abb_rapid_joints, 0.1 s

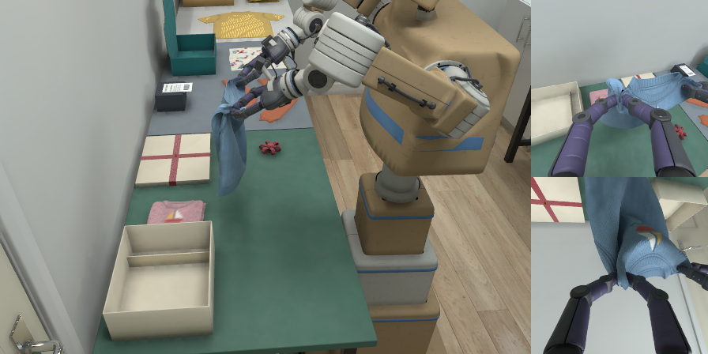R joints 123 18 -101 133 -70 -36 106, 445 -69 1171, 78 35 -52, -29 94 20, 1, tips 0 -7 147, 0 11 148. L joints 125 23 -104 135 -66 -36 -79, 449 82 1172, 78 -34 -53, -29 -94 18, 1, tips 0 10 147, 0 -8 148. Torso joints 556. Base. Camera 394 1041 1694, -1 -80 -60, -100 2 -1
T_ROB_R: MoveAbsJ [123.0,18.4,-100.8,133.1,-70.3,-36.3,105.7], vmax, fine, tool0;
T_ROB_R: g_MoveTo 0.7;
T_ROB_R: Set_thumb [0.0,-6.8,146.8];
T_ROB_R: Set_index [0.0,10.5,148.0];
T_ROB_L: MoveAbsJ [125.0,22.8,-104.0,134.7,-66.0,-36.2,-78.9], vmax, fine, tool0;
T_ROB_L: g_MoveTo 1.1;
T_ROB_L: Set_thumb [0.0,9.9,147.2];
T_ROB_L: Set_index [0.0,-7.8,147.6];
Set_torso [556.1];
Set_base [0.0,0.0,0.0];

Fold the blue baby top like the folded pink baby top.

T_ROB_R: MoveAbsJ [123.2,17.6,-100.8,132.6,-70.5,-36.1,106.1], vmax, fine, tool0;
T_ROB_R: g_MoveTo 0.0;
T_ROB_R: Set_thumb [0.0,10.8,137.3];
T_ROB_R: Set_index [0.0,-16.9,134.1];
T_ROB_L: MoveAbsJ [124.8,23.7,-104.0,135.2,-65.8,-36.4,-79.4], vmax, fine, tool0;
T_ROB_L: g_MoveTo 0.0;
T_ROB_L: Set_thumb [0.0,-8.9,138.1];
T_ROB_L: Set_index [0.0,18.3,133.1];
Set_base [-0.1,28.8,0.0];
